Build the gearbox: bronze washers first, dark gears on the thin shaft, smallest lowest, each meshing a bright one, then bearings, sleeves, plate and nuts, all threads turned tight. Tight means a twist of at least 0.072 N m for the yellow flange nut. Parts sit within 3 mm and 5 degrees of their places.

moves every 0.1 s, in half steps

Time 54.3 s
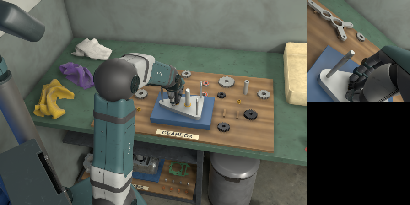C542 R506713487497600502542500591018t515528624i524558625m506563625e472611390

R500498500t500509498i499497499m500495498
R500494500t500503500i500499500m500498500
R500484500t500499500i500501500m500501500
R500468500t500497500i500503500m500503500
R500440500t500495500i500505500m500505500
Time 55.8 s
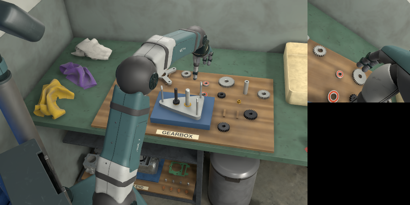C542 R534693507496600501552501585090t515494625i524599625m507599625e483620404

R583558555502508498500
R581564555502506498500
R581566555502506500500
R579564553502506500500
R573564548502506498500
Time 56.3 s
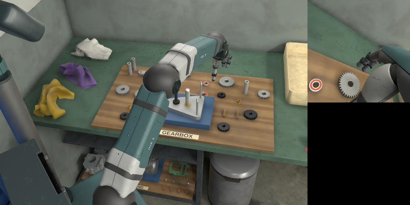C542 R553707520497600501557501582090t515494625i524599625m507599625e497640421

R552560533
R527552518
R512532507
hold
hold
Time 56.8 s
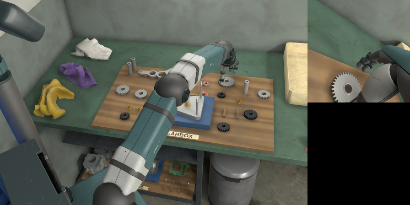C542 R563719526497600502558500581090t515494625i524599625m507599625e502651427

hold
R500516500t500504500i500495500m500495500
R498532500
R498534500i500495500m500495500
R500522500t500503500i500495500m500495500
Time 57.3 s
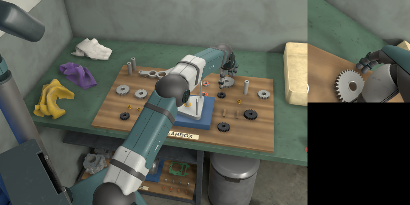C542 R562724527498600502558500581081t515498625i524594625m506595625e503652427

R500512500t500503500i500495500m500495500
Rt500503500i500495500m500495500
Rt500503500i500495500m500495501
Rt500503500i500495500m500495501
Ri500495500m500495500
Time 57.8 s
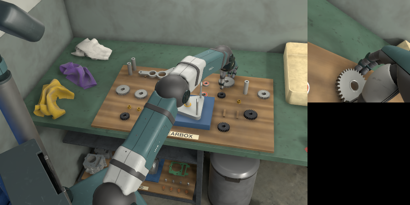C542 R563725527498600503558499581070t515503625i524586625m507590626e503653427

Rt500503500i500495500m500495500
Ri500500499m500495500
Rt500498500i500501500m500495500
Rm500495500
Rm500495500
Rt500498499m500495500
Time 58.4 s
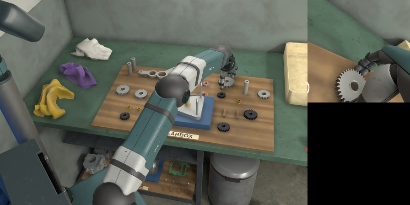C542 R563725527498600503558499581069t515502625i524586625m507585625e503653427

Rm500495500
Rt500503500i500498500m500499500
R498502498t500508501i500496500m500497500
R498494498t500512501i499494500m500495499
R498484498
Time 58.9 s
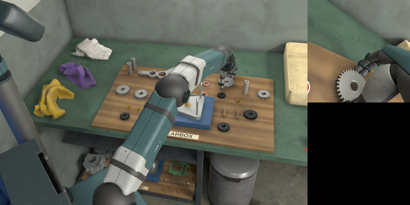C542 R562724526498600502558500581065t515504625i524583625m507584625e503652427

R498468498t500511500i499493500m499492499
R492454494
R477438479
R460430462500498502500
R447424447
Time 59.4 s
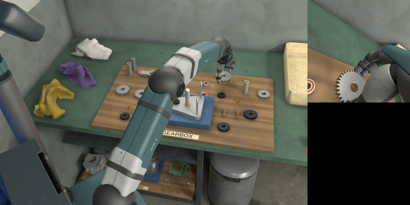C542 R557711521497600503558499581063t515504625i523582626m506583625e499642422

R441428443498496500500
R439428442
R437428442500496500500
R435434438
R432442434498496502500
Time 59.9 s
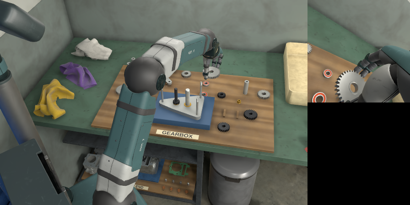C542 R541693505498600503556499583063t515504625i523582626m506582625e486621406

R428464432498494502500
R424484428498494500500
R424496428498494502500
R426502430498494502500
R439508444498494502500
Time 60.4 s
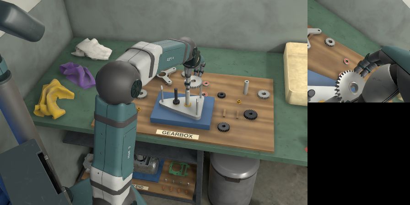C542 R522691487497600502551499586063t515504625i523582626m506582625e473610387

R456512461
R477510481
hold
Rt499511500i500496499m501494499
hold
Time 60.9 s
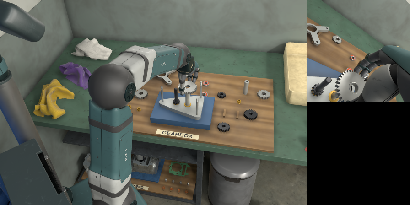C542 R517692483497600502550500586063t515504625i523582625m506582625e470608382

R500500500
R502506504
R504512508500498500500
R502510508
hold
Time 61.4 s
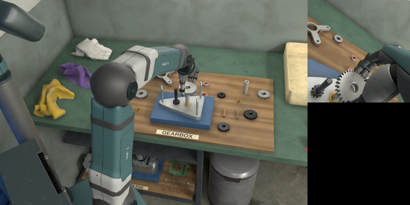C542 R518695484497600501550500587063t514504625i523582625m507582625e471609384

R500504500
R500514500
R500526500
R502536500
R502544500502502500500
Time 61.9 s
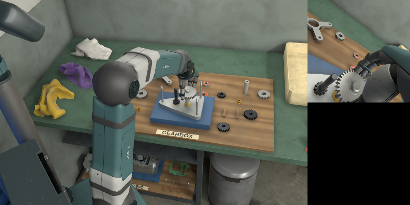C542 R518699484497600501550501587063t514503624i523581625m507582625e472610385

R500550500t501512500i500497500m499495499
R500548500
R500538500
R502526500
R502520500
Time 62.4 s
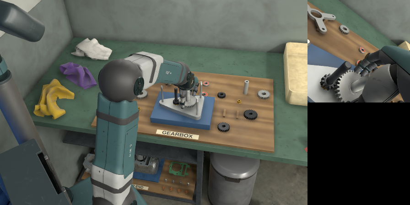C542 R518711484497600502550500586064t515503624i524581625m506582625e474611390

R500516500
R500514500
R500508500
hold
hold
